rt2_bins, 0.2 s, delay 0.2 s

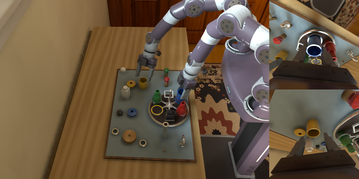R 534 -161 893, 22 38 -90, -86 51 0, 65. L 334 -26 918, 17 4 -98, -25 97 -1, 49. Base. Camera 506 795 1873, 5 -66 -75, -100 -5 -3

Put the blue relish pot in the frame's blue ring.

0 128 128 120 128 128 128 79 128 128 115 128 128 128 160 128 128 128
